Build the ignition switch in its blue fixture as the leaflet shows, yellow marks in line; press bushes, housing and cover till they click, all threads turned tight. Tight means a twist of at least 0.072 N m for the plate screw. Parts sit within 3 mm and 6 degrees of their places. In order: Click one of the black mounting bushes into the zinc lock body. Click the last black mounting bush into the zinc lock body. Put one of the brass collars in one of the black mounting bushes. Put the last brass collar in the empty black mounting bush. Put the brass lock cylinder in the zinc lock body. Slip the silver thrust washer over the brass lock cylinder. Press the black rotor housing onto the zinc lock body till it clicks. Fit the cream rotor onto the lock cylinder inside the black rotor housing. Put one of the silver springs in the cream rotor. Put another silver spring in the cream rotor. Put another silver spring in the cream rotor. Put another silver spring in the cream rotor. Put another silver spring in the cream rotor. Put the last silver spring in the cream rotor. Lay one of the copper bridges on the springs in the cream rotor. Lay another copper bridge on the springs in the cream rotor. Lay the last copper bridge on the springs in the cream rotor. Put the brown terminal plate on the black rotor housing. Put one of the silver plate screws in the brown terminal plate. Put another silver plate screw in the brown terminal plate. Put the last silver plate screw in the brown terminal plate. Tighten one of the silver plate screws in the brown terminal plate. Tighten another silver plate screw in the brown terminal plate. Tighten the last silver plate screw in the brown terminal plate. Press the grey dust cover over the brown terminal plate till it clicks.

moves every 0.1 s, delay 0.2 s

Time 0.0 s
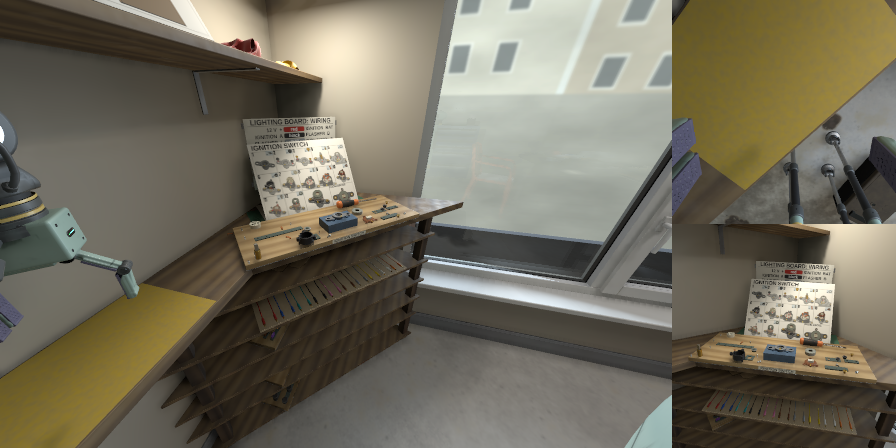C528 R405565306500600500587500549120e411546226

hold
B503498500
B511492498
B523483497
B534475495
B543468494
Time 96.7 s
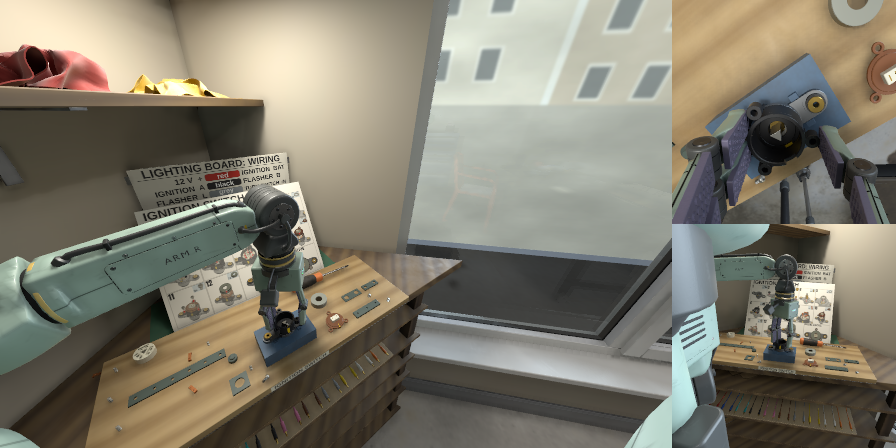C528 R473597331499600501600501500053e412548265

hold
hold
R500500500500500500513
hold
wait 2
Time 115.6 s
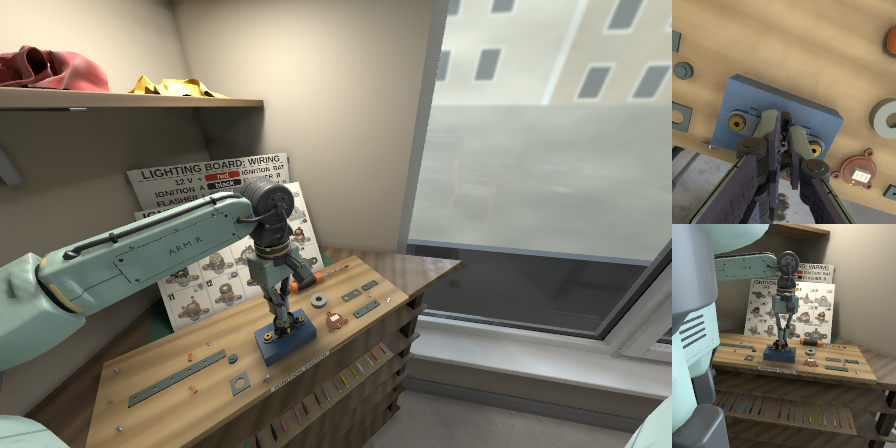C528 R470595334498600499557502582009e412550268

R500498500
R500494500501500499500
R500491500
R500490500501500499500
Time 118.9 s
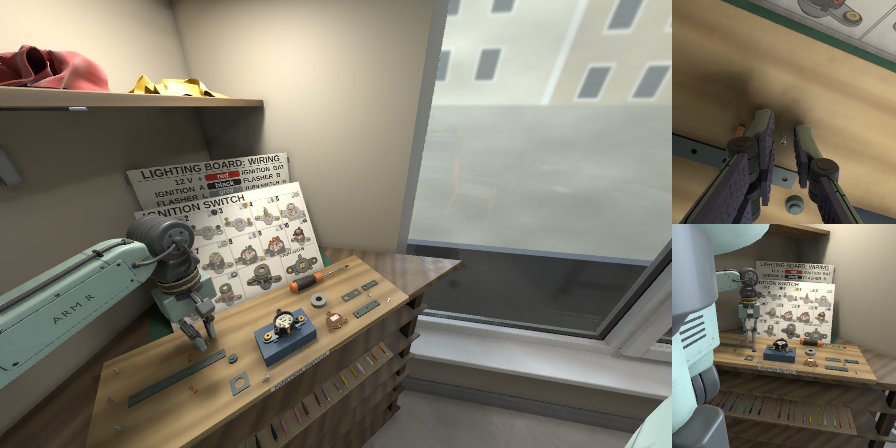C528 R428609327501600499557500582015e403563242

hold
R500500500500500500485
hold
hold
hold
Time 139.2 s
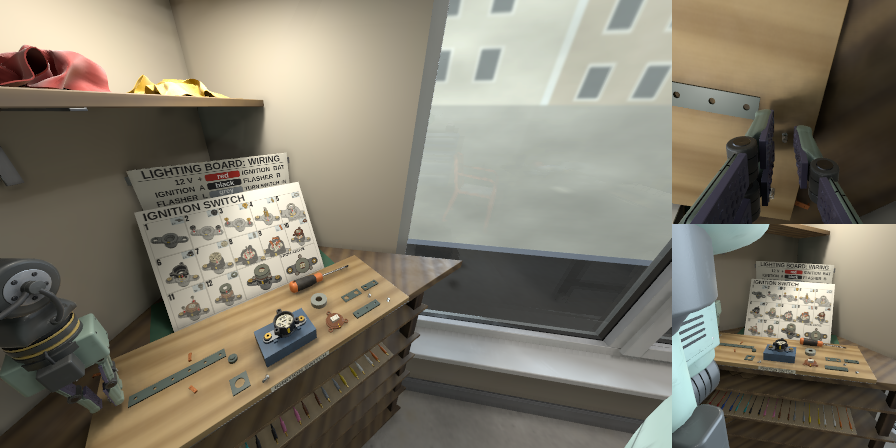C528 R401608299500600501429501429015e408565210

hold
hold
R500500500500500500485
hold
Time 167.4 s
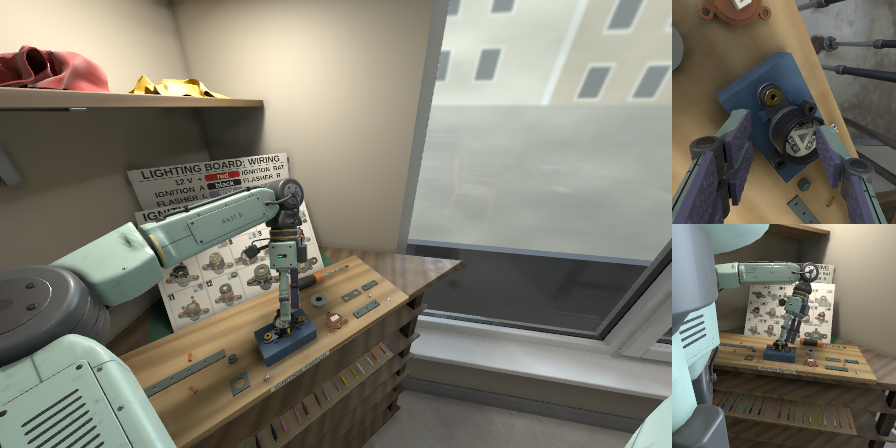C528 R472598337503590456507456410050e422549287

hold
hold
R499501500
R499502500
R499502500
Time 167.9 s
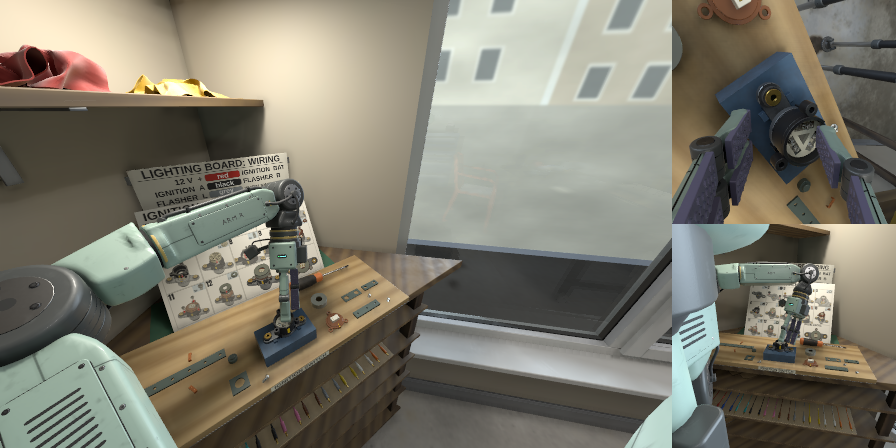C528 R473598337504590456507456410050e422549288

R500502500
R500502500
R500502500
hold
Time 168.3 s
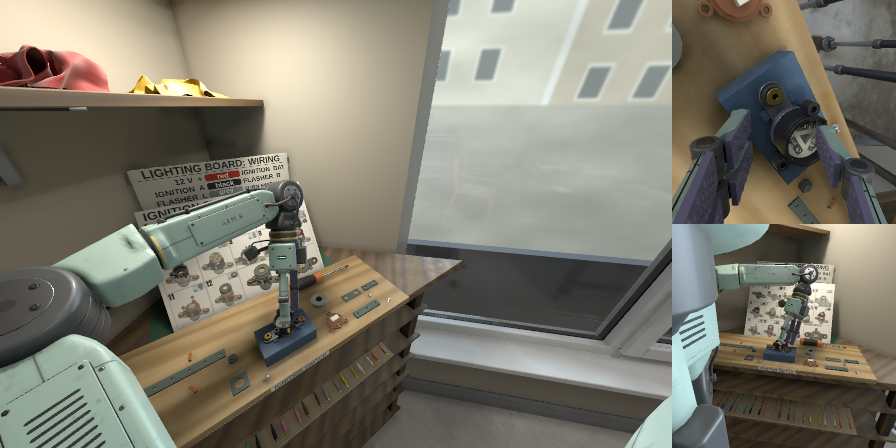C528 R472599337504590456507456410050e422550287

hold
hold
hold
R500501500
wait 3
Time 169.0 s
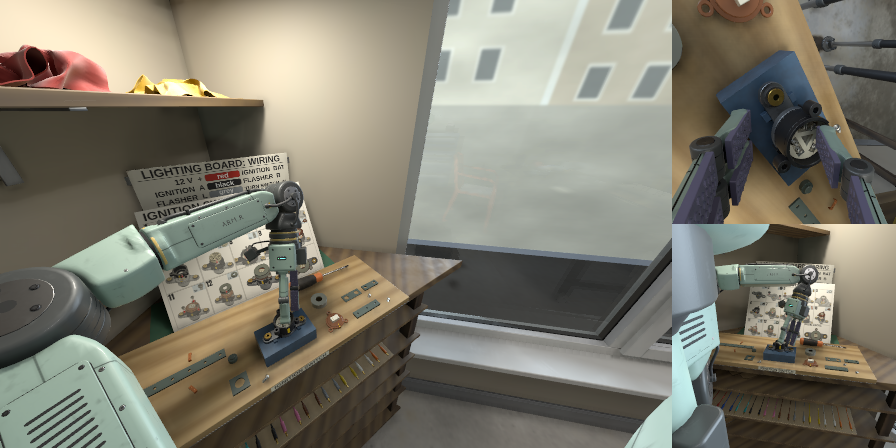C528 R472599337504590456507456410050e421550287

R500501500
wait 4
R500501500
hold
hold
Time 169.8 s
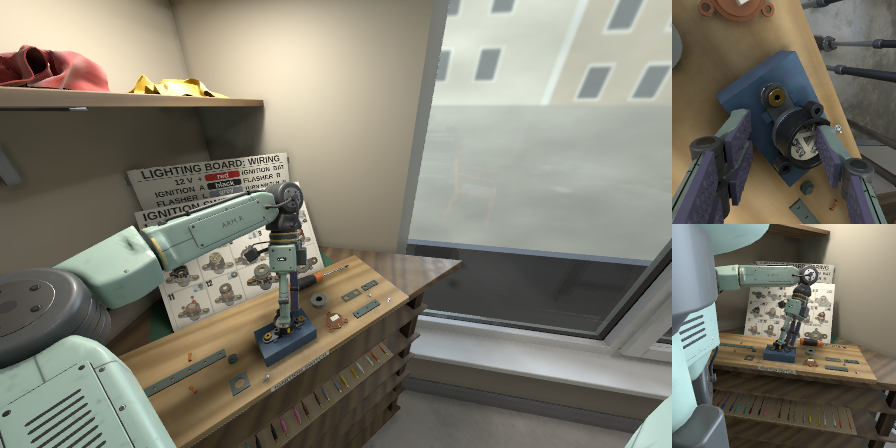C528 R472600337504590456507456410050e421550288

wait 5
R500501500
hold
hold
R500500500
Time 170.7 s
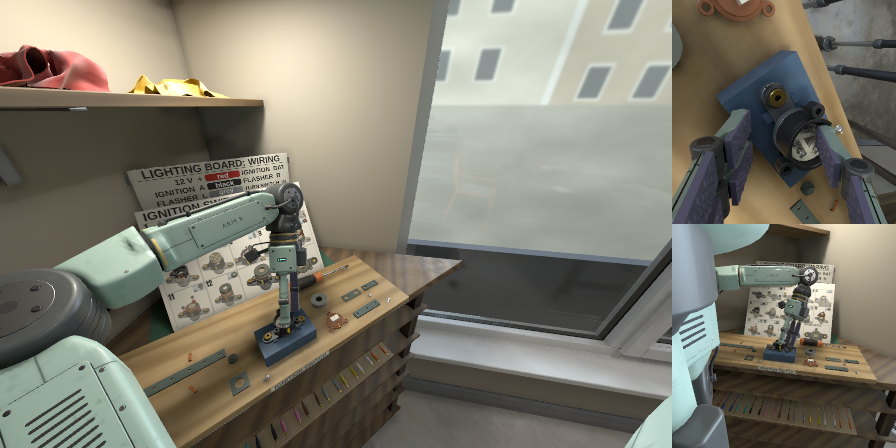C528 R472600337504590456507456410050e421550288

hold
hold
hold
hold
hold
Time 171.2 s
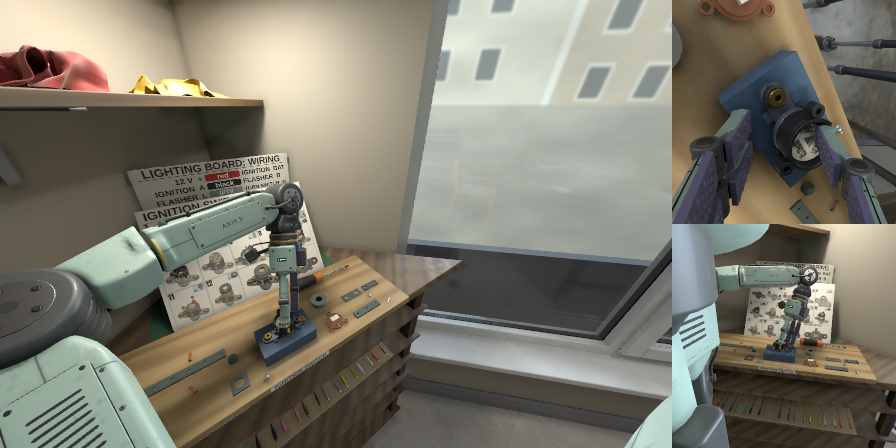C528 R472600337504590456507456410050e421550288

hold
R501500500
hold
R501500501
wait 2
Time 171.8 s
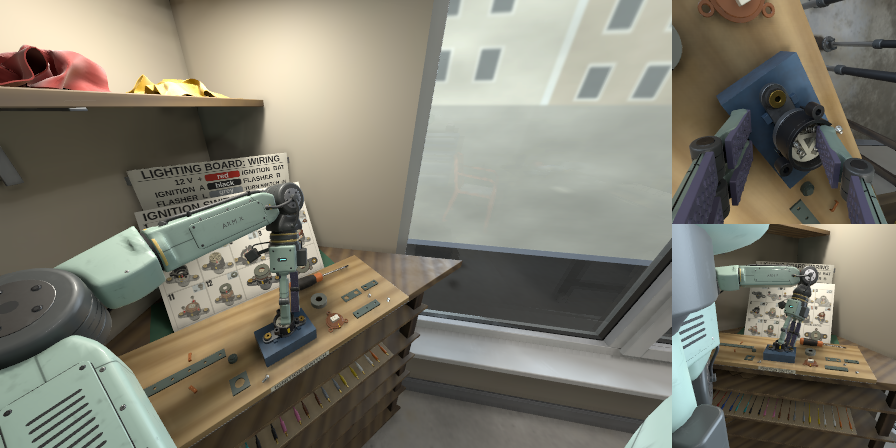C528 R472600337503590456507456410050e421550288

hold
hold
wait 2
R500499501
hold
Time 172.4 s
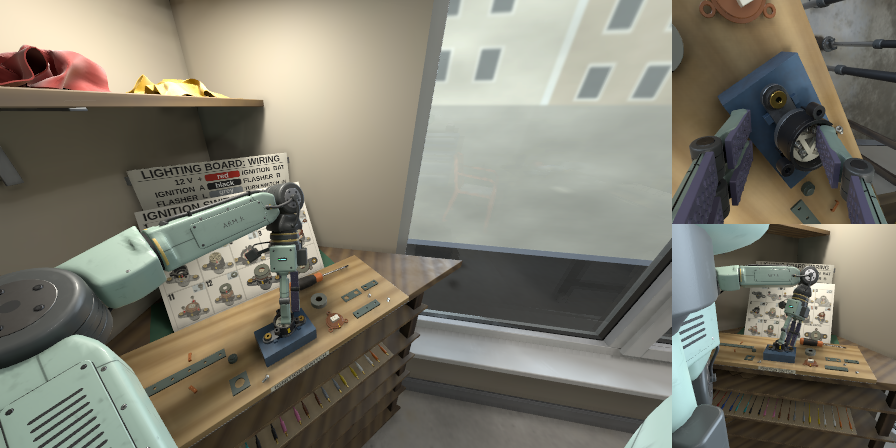C528 R472600337503590456507456410050e421550288

hold
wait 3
R500500501
hold
hold
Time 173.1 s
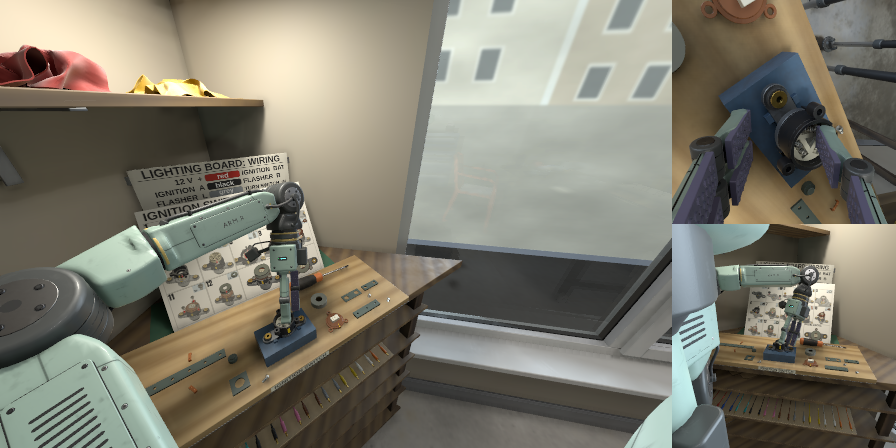C528 R472600337504590456507456410050e422550288

hold
hold
hold
R500500501
hold
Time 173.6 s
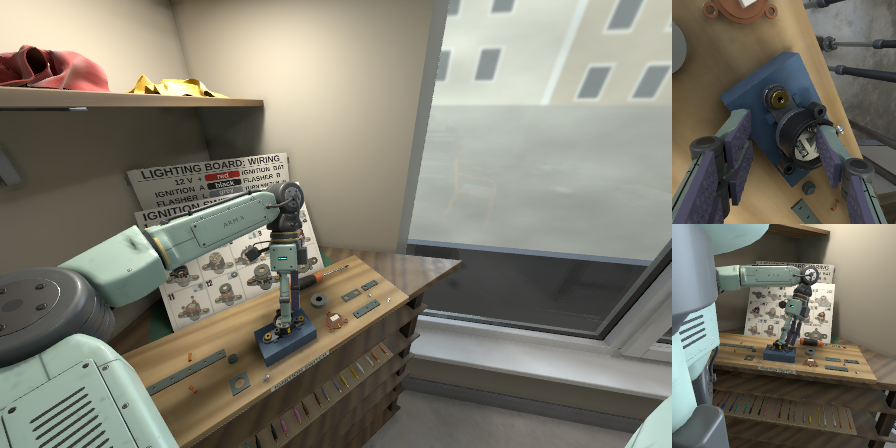C528 R472600337504590456507456410050e422550288

hold
R500500500
hold
hold
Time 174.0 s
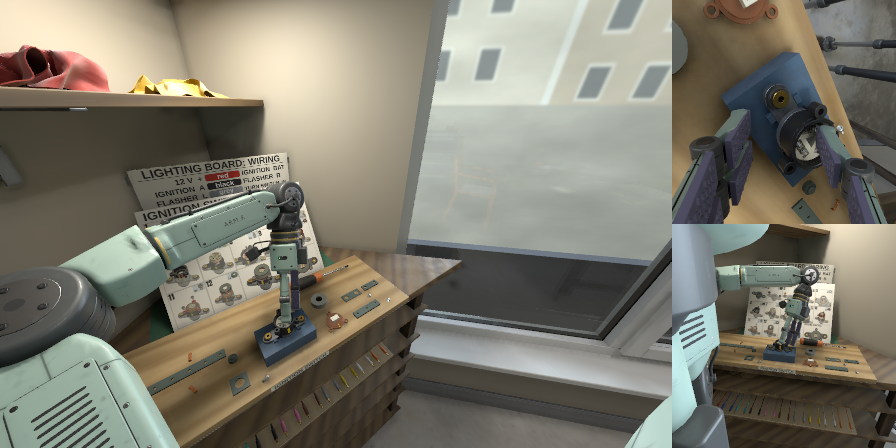C528 R472600338504590456507456410050e422551288

hold
R500499501
hold
hold
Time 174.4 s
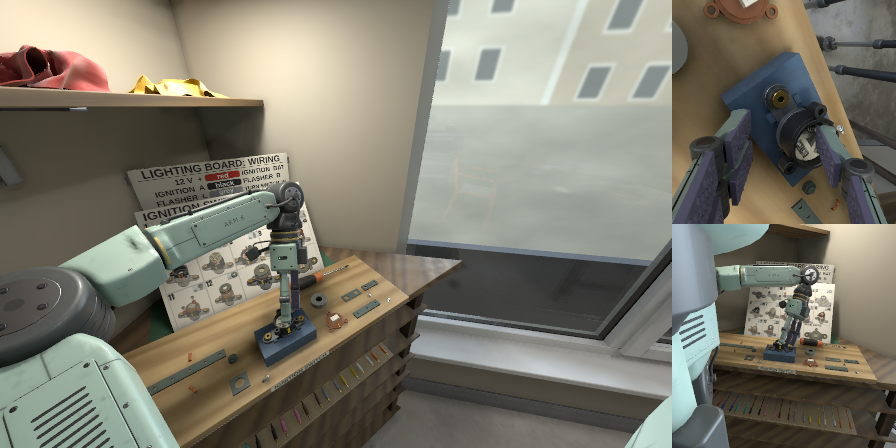C528 R472600338504590456507456410050e422550288

hold
hold
hold
hold
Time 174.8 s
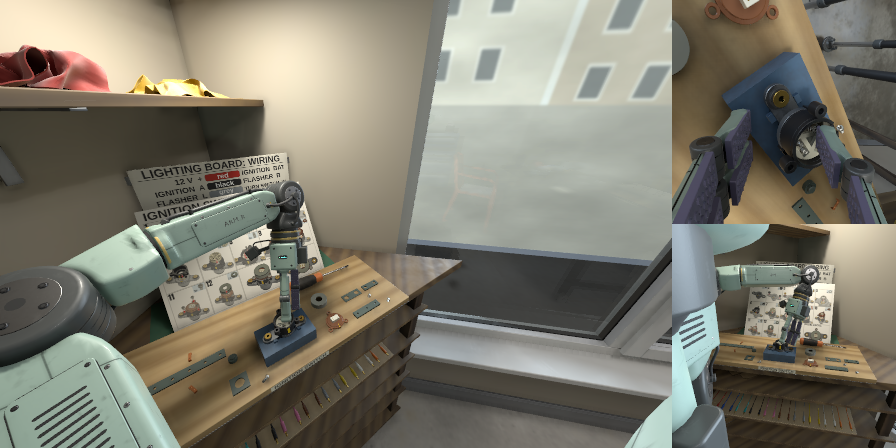C528 R472599338504590456507456410050e422550289

hold
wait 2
R500500501
R500499501
hold
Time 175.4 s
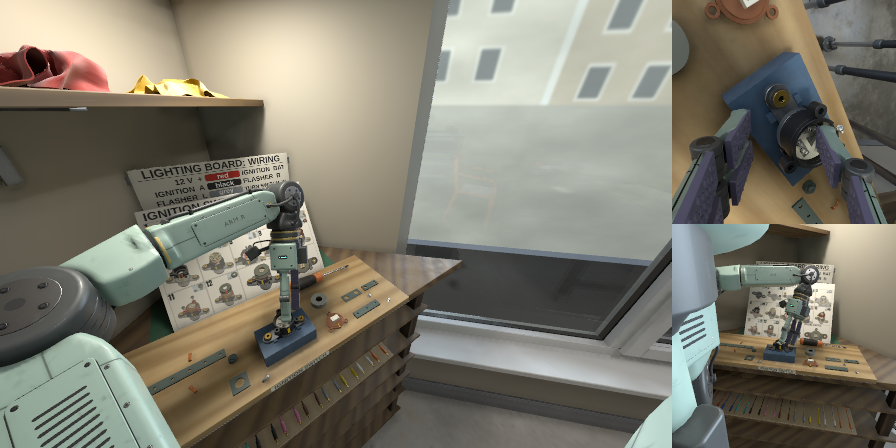C528 R472599338504590456507456410050e422550289

hold
hold
hold
hold
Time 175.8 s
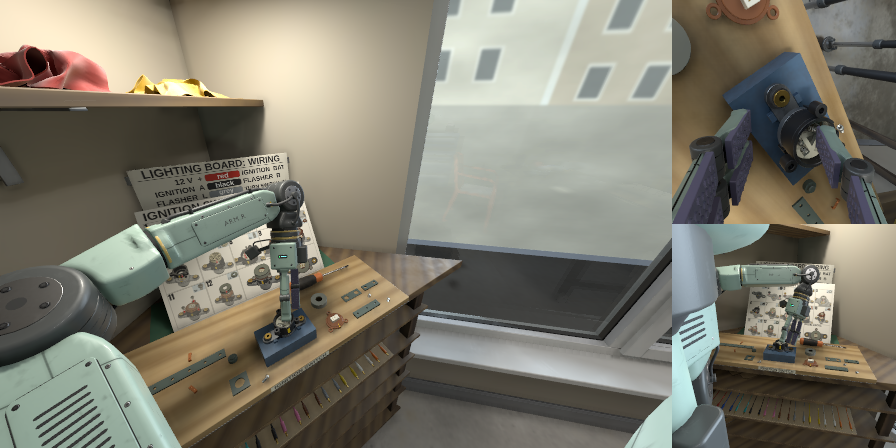C528 R472599338504590456507456410050e422550289

hold
hold
R500500501
hold
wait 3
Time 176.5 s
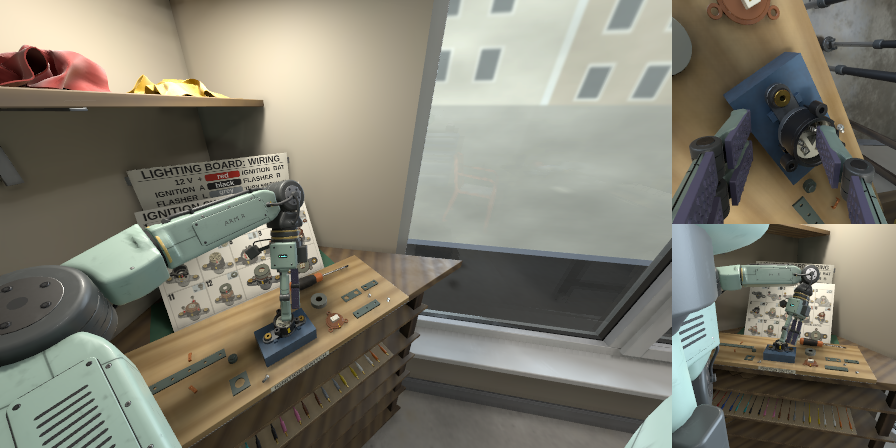C528 R472599338503590456507456410050e422550289

hold
hold
hold
R500500501
hold
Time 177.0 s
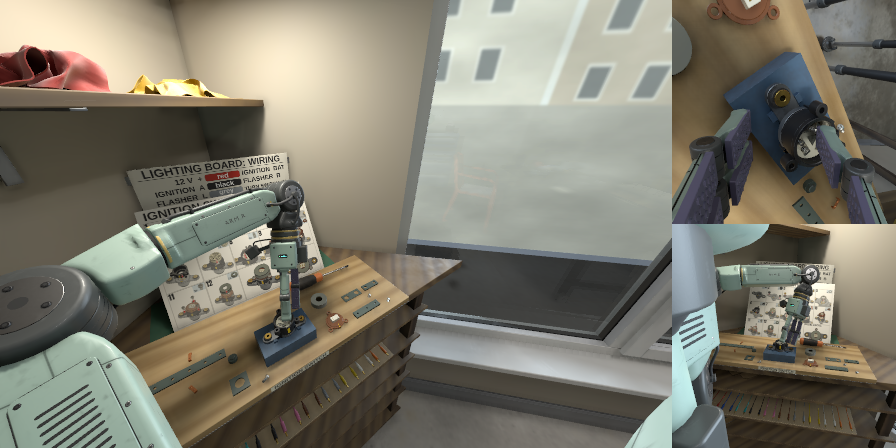C528 R472599338504590456507456410050e422550289

R500501501
R500501501
hold
hold
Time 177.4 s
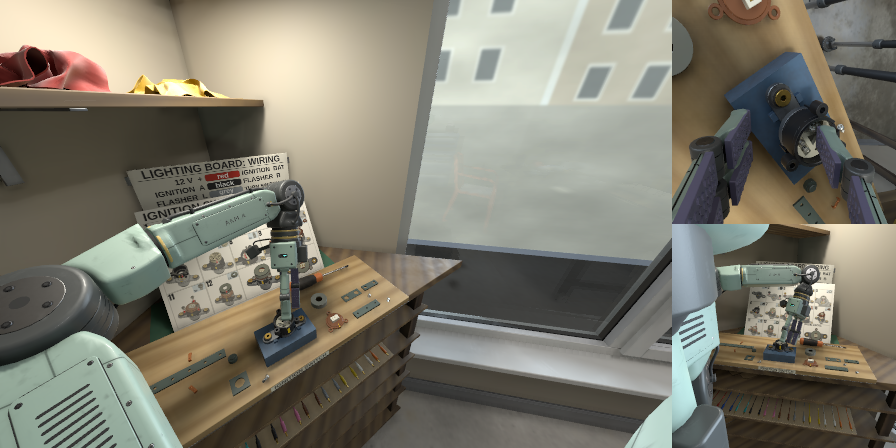C528 R472599339503590456507456411051e422550289

hold
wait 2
R500501501
hold
hold
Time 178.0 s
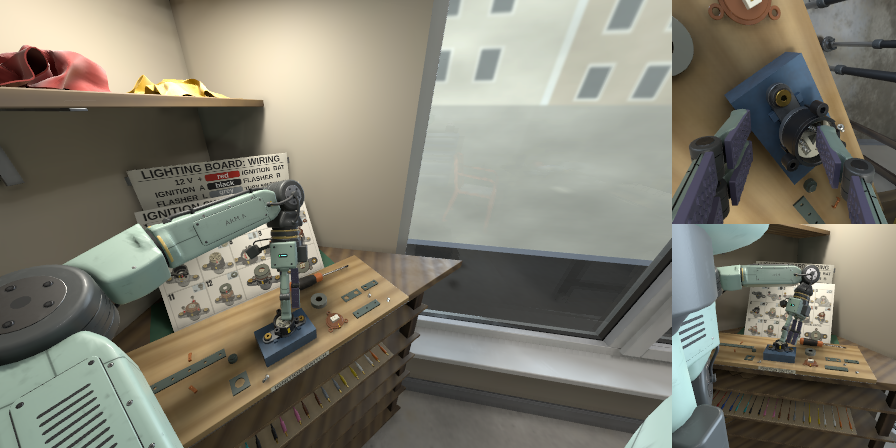C528 R472599339504590456507456411050e422551289

R500501501
hold
hold
hold
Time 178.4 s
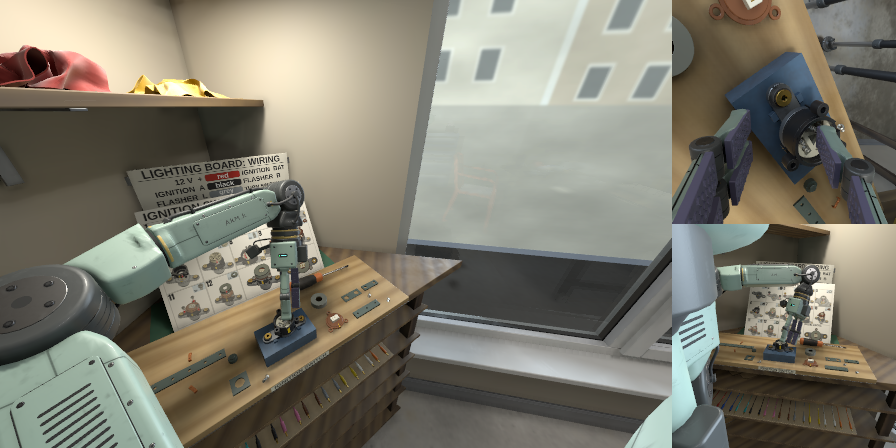C528 R472599339504590456507456411051e422551289

hold
R500501500
R500501499
hold
hold
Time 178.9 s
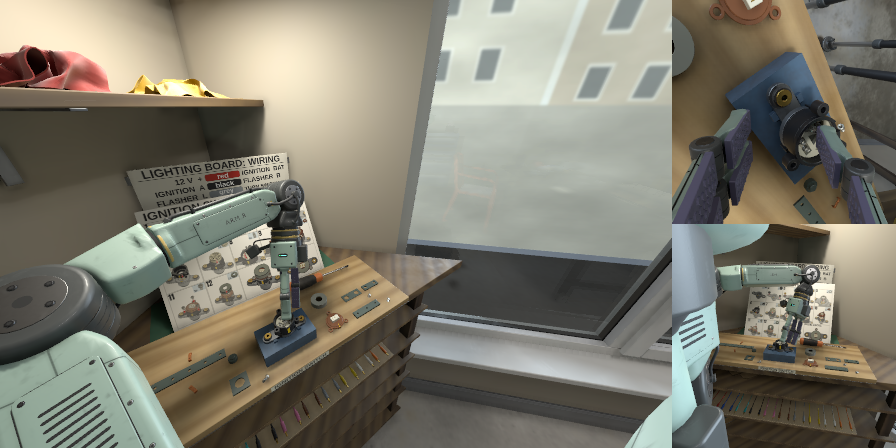C528 R472599339503590456507456411051e422551289

hold
hold
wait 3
R500500499
R500501499
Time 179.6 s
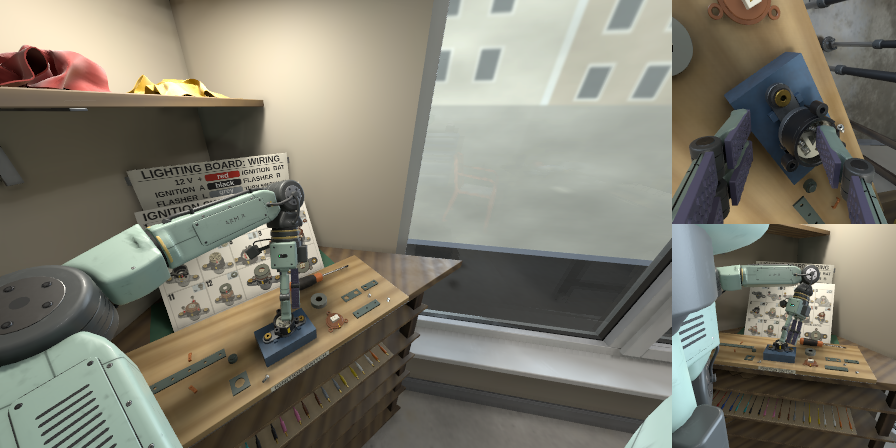C528 R472599338504590456507456411050e422551289

R500501499
hold
hold
hold
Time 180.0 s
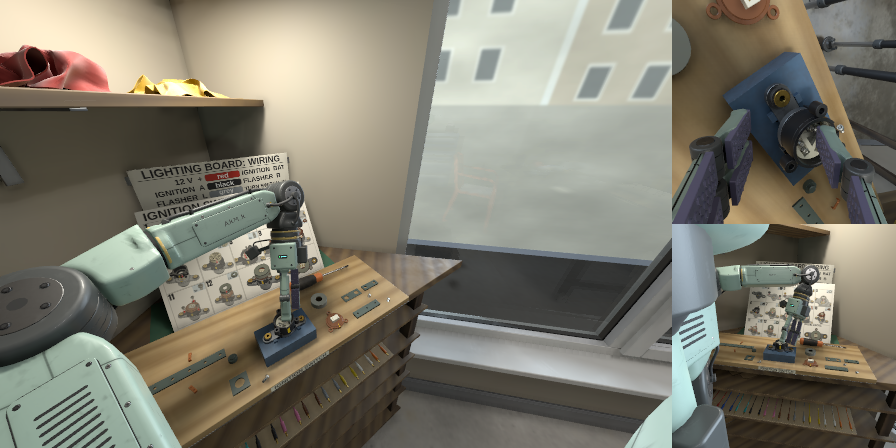C528 R472599338504590456507456410050e422551289

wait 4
R500501499
hold
R500500499
R500499500
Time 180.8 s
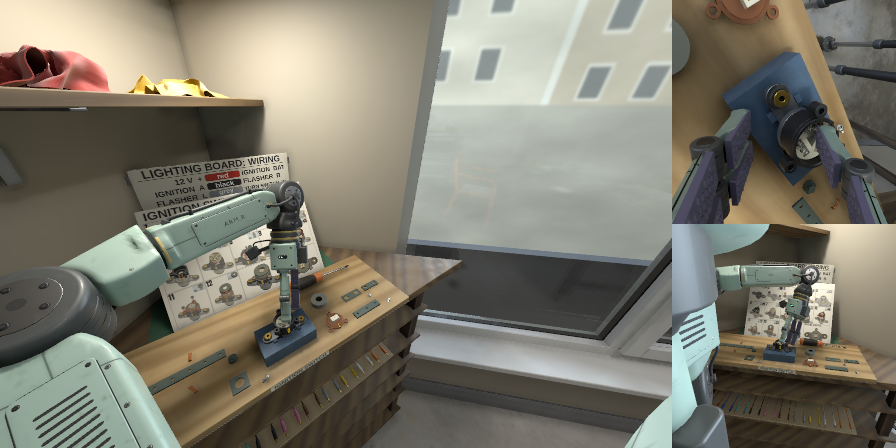C528 R472599338503590456507456410050e422551289

R500498500
hold
hold
hold
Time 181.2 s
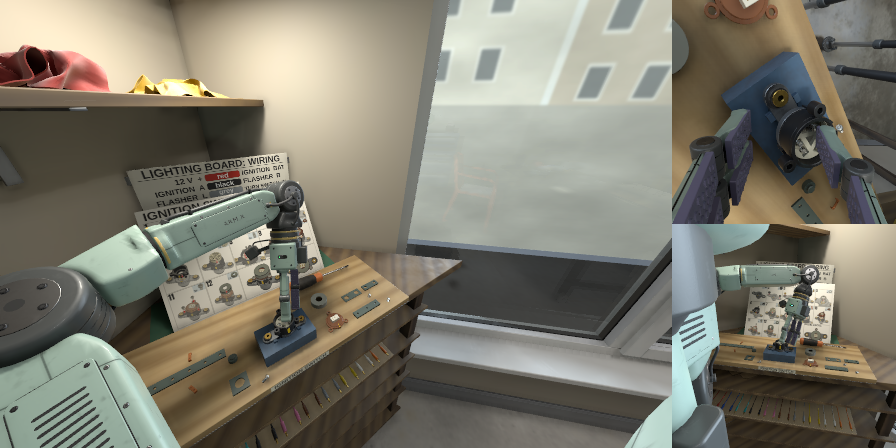C528 R472599338504590456507456410050e422551289

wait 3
R500500499499500500500
R499500498498500500500
R499501498
R500502499
hold
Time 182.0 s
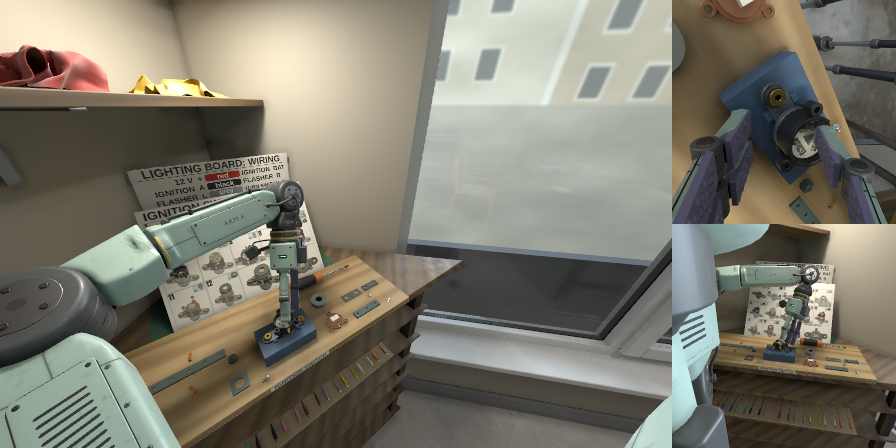C528 R472599337503589455507455411050e422551289

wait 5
R500500501
hold
hold
hold
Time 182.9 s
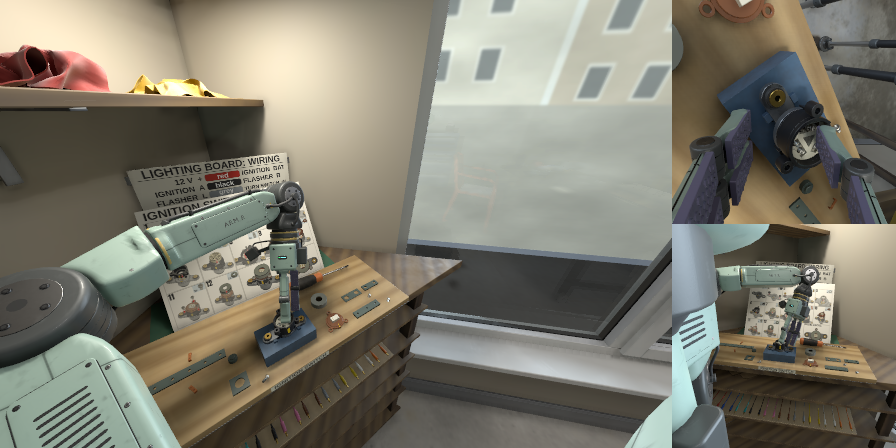C528 R472599337504589455507455411050e422551289

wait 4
R500500501
hold
R500500501
hold
hold
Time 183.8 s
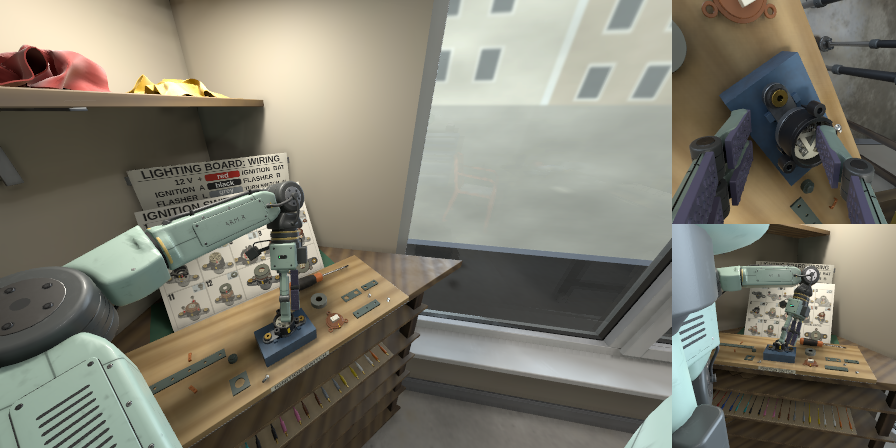C528 R472599338504589455507455411050e422551289

hold
hold
hold
R500500501
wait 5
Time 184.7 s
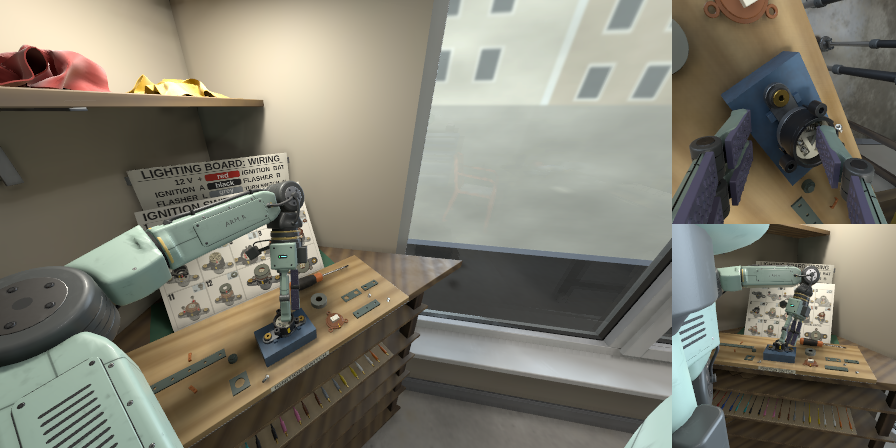C528 R472599338503589455507455411050e422551289

hold
hold
R500500501
hold
hold
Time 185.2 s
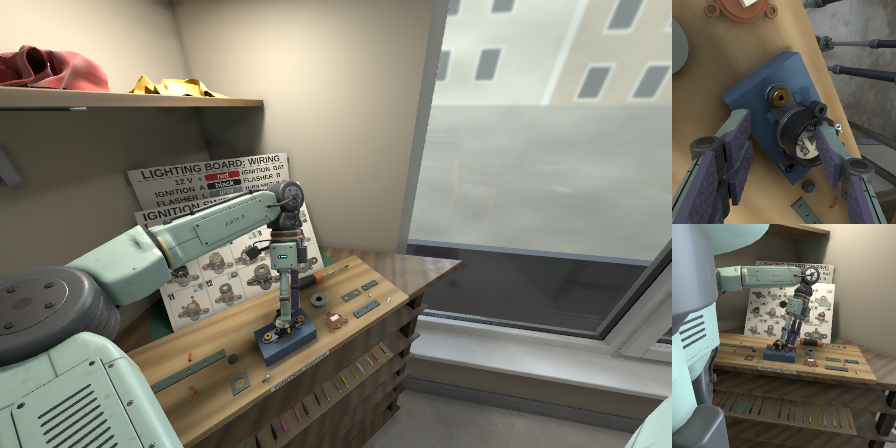C528 R472599338504589455507455411050e422551289

hold
hold
hold
hold
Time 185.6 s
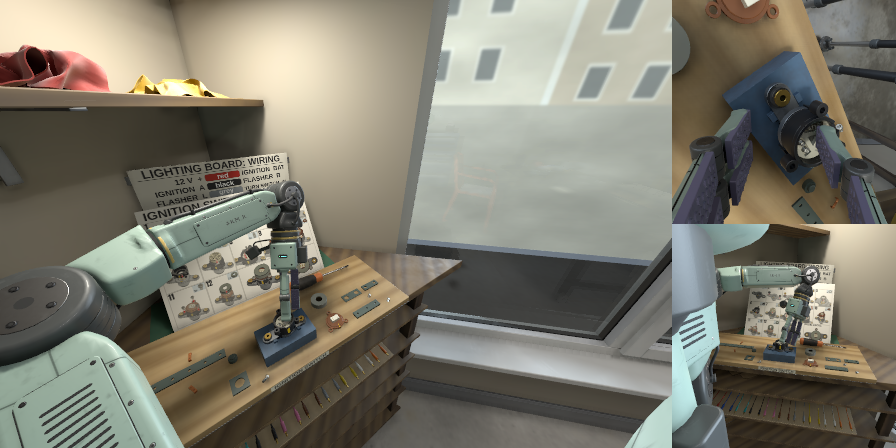C528 R472599338504589455507455411050e422551290

R500500499
R500500498
R500500497
hold
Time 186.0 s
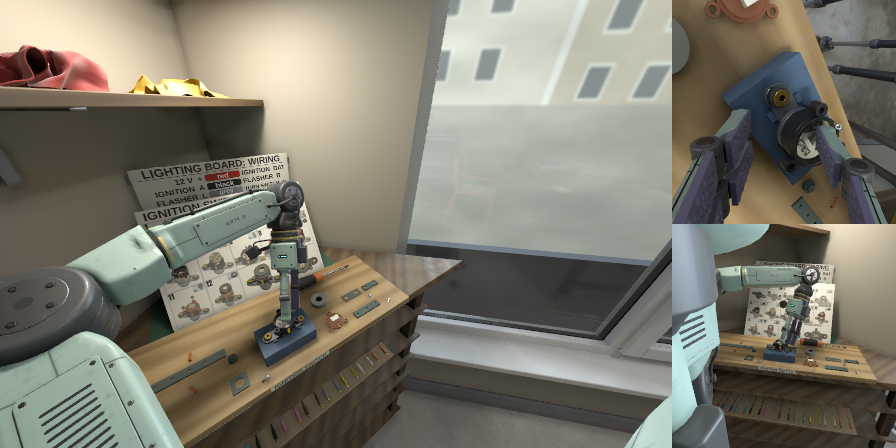C528 R472599338503589455507455411050e422551290

hold
R500501499
hold
hold
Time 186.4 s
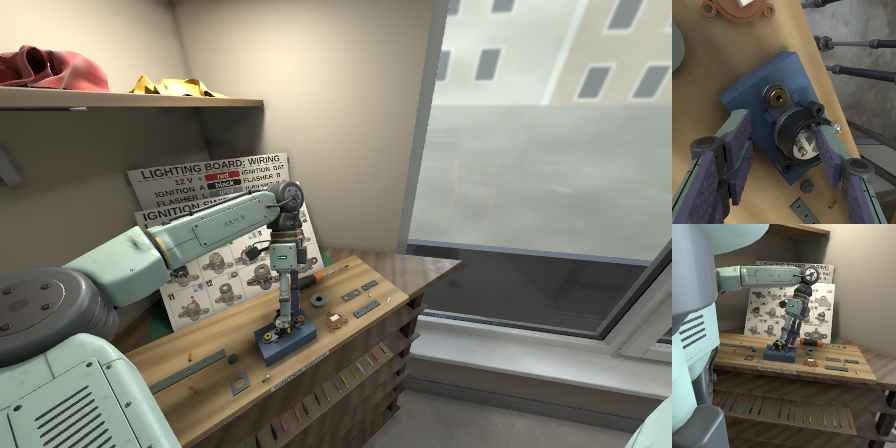C528 R472599337504589455507455411050e422551289

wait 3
R500500501
hold
R500500501
R500500501
hold
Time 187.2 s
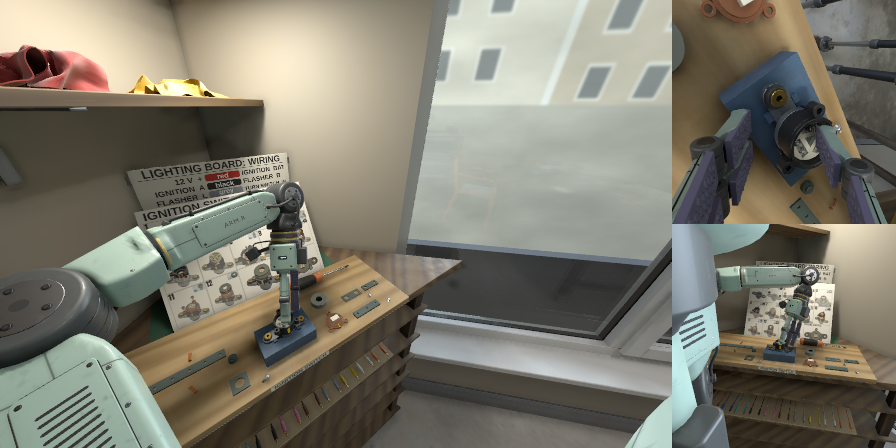C528 R472599337504589455507455411050e422551289

hold
hold
hold
hold
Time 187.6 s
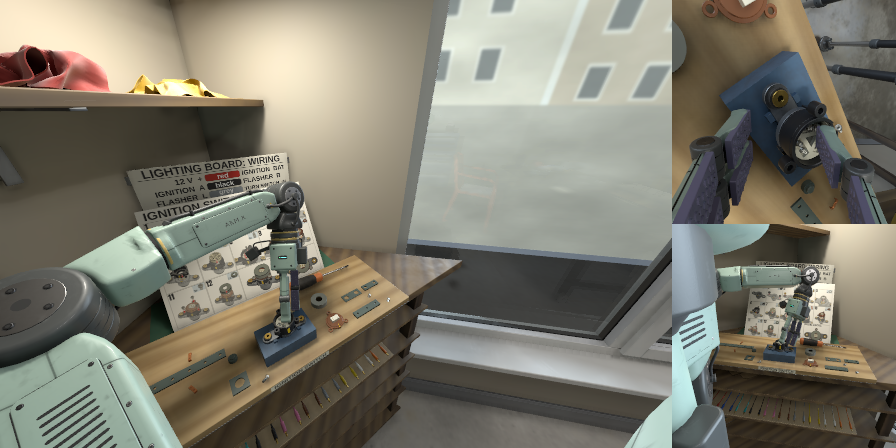C528 R472599338504589455507455411050e422551289

hold
R500500501
hold
R500500501
hold
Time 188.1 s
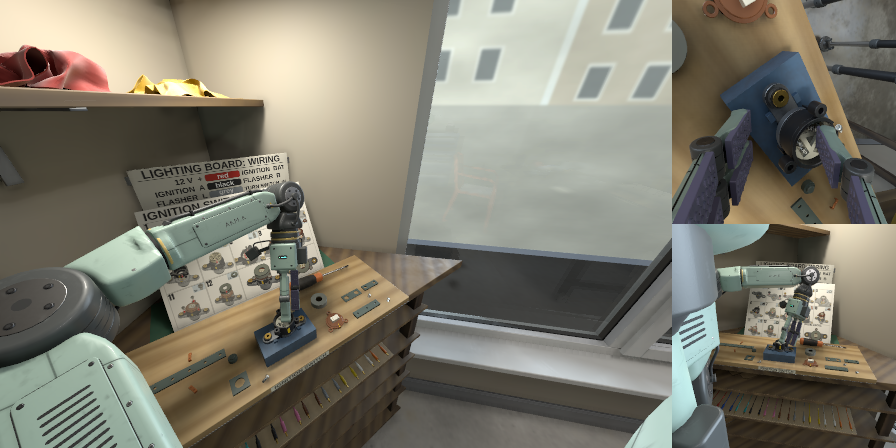C528 R472599338504589455507455411050e422551289

hold
hold
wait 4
R500500501
R500499501e501496499
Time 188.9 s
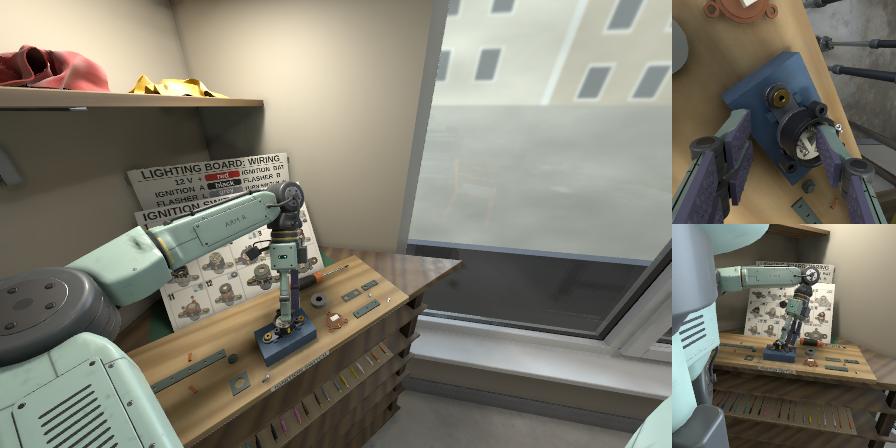C528 R472599338504589455507454411050e422552290

hold
hold
hold
hold
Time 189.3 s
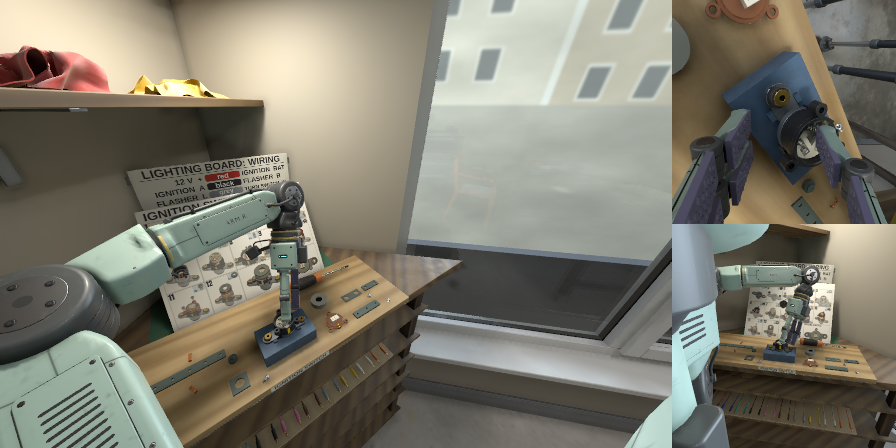C528 R472599338504589455507455411050e422551289

hold
hold
hold
R500500501
hold
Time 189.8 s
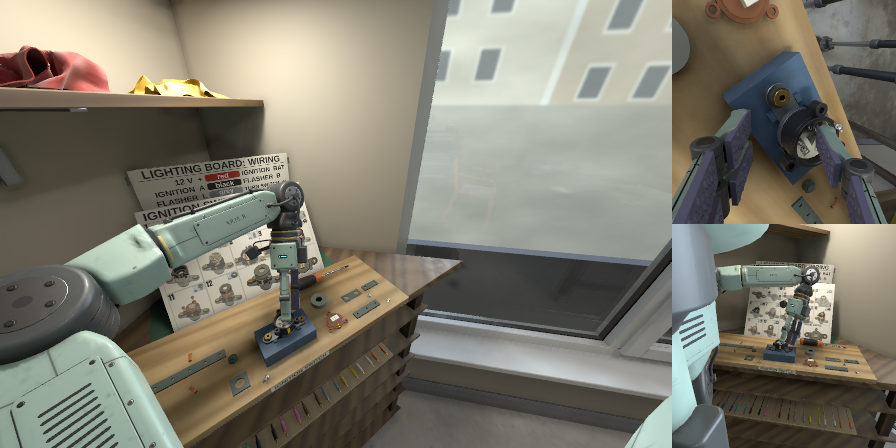C528 R472599338504589455507455411050e422551289

hold
hold
hold
hold
hold
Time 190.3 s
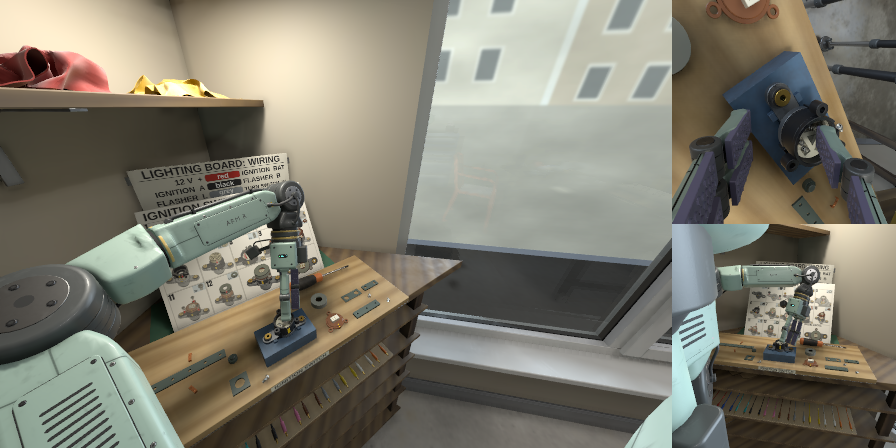C528 R472599338504589455507454411050e423551290

hold
R500500501
hold
R500501501
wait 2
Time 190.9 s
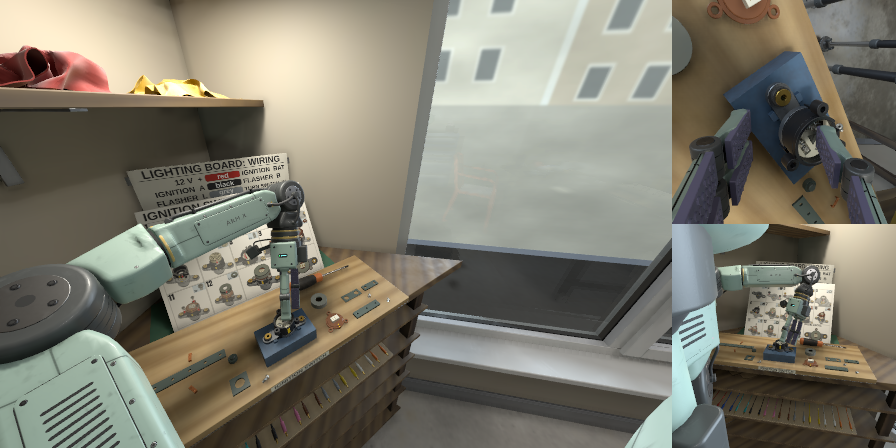C528 R472599339504589455507454411050e423551290

hold
hold
R500500501
hold
R500500501
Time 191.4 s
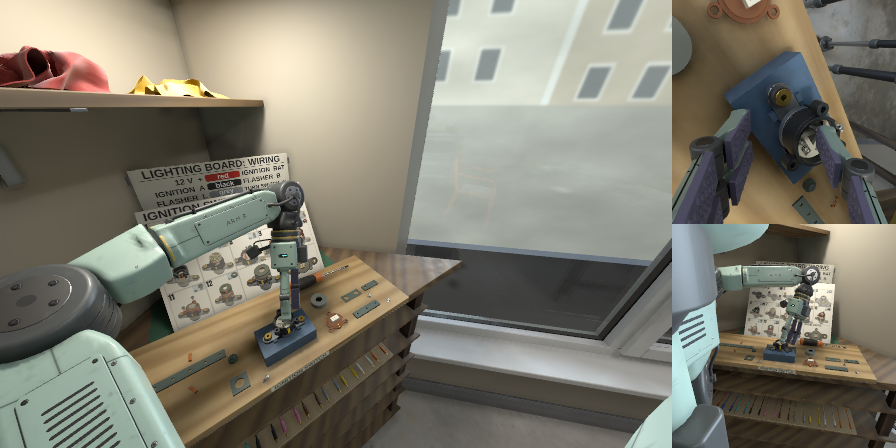C528 R472599339504589454507454411050e423551290

hold
hold
hold
hold
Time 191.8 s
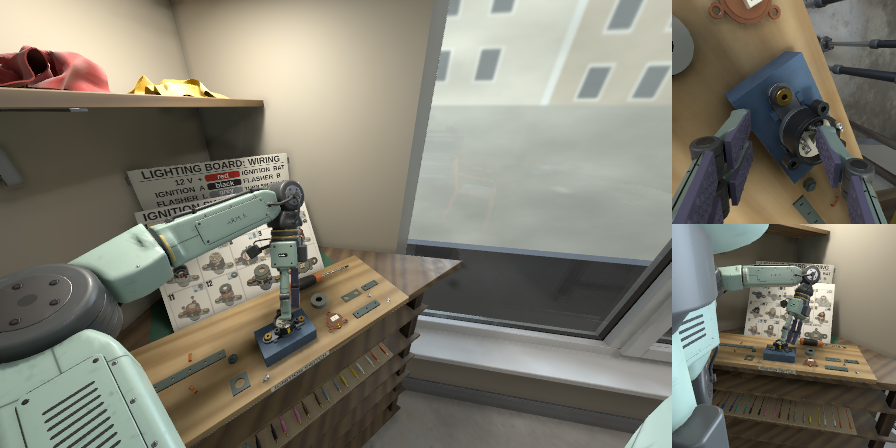C528 R472599339504589454507454411050e423551290

R500500501
hold
hold
hold
hold
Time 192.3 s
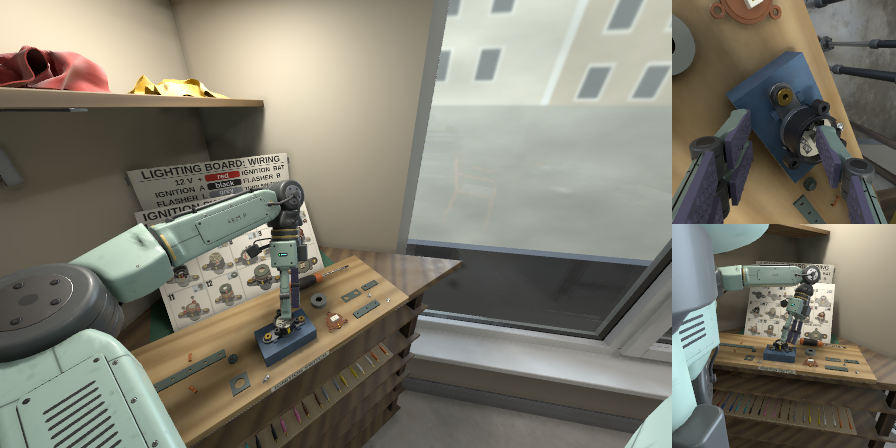C528 R472599339504589455507454411050e423551290

R500501501
R500500501
R500500501
hold
hold
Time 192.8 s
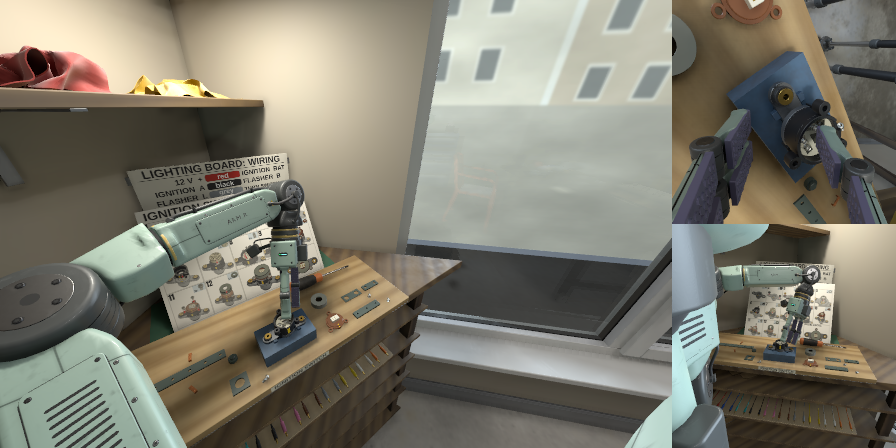C528 R472599339504589454507454411050e423551290

hold
hold
R500500501
hold
hold
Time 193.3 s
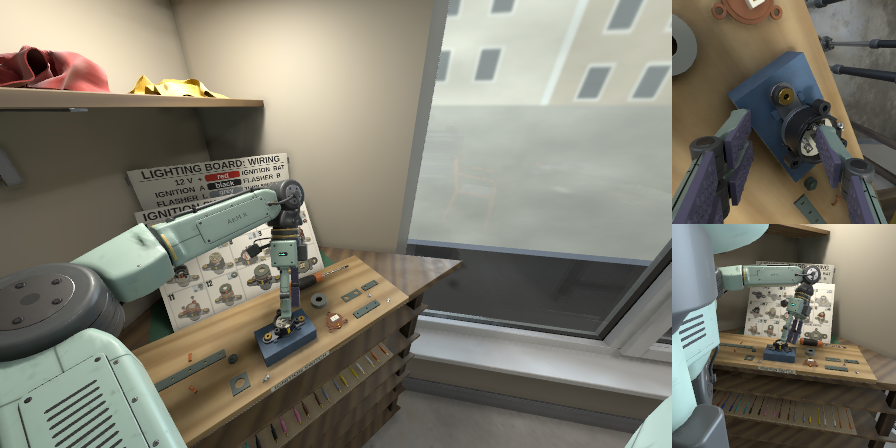C528 R472599339504589455507454411050e423551290

hold
hold
hold
R500501501
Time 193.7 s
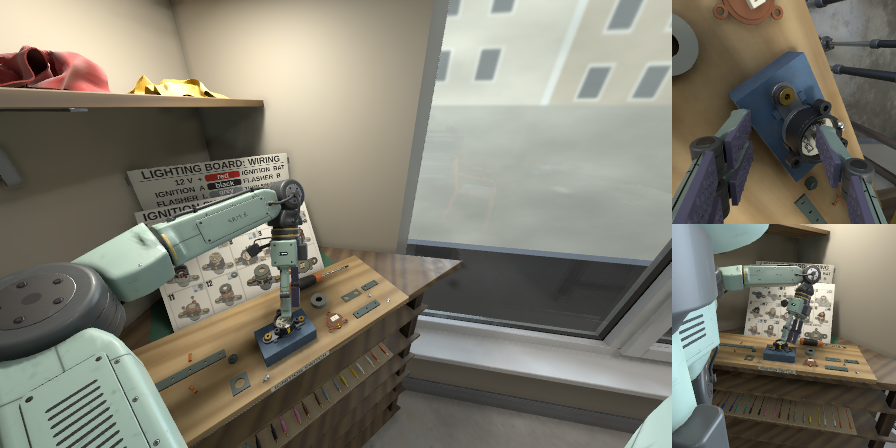C528 R472599340503589455507454411050e423551291

R499501501
hold
hold
hold
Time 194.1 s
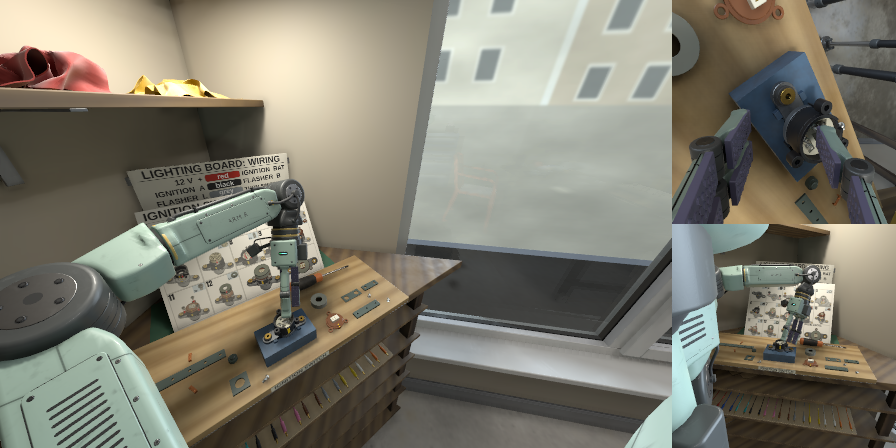C528 R472599340504589454507454411050e423551291

R500501501
hold
hold
hold
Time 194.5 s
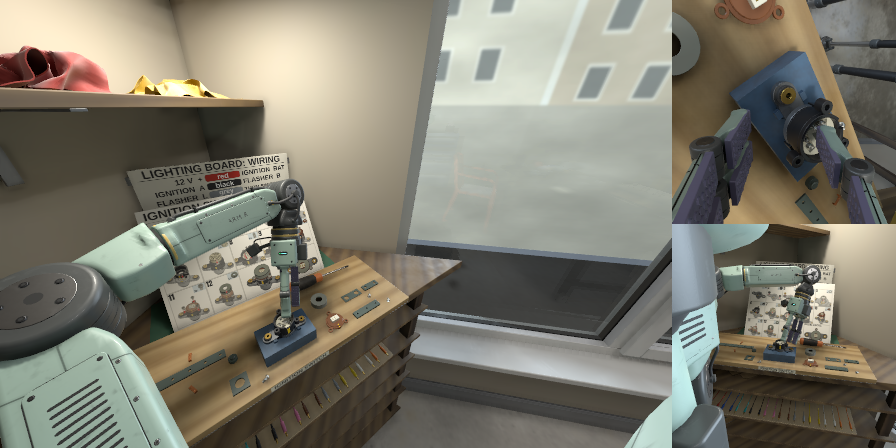C528 R472599340504589454507454411050e423551291

hold
hold
R500501501
hold
R500501501
